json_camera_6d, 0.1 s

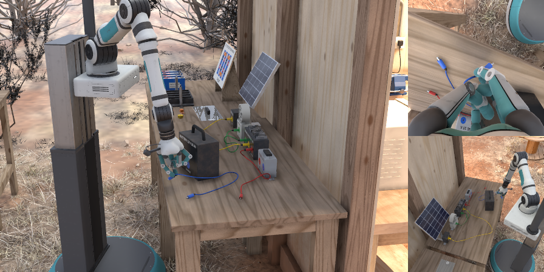R -114 147 2079, 17 94 29, 41 -34 84, 33, tips 0 32 90, 9 -5 148, 7 13 151, -16 22 108, 18 6 106. Base. Camera 897, -1 -94 -33
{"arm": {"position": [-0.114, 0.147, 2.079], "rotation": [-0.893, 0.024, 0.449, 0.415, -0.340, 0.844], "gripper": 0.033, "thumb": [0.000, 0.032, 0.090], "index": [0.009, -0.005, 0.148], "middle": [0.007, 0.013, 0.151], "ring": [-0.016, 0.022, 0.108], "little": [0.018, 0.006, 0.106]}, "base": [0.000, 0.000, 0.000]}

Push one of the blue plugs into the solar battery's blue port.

{"arm": {"position": [-0.124, 0.143, 2.087], "rotation": [-0.740, -0.070, 0.669, 0.643, -0.366, 0.672], "gripper": 0.018, "thumb": [0.000, 0.028, 0.101], "index": [0.008, -0.002, 0.147], "middle": [0.005, 0.008, 0.149], "ring": [-0.016, 0.022, 0.108], "little": [0.023, 0.008, 0.091]}, "base": [0.000, 0.000, 0.000]}
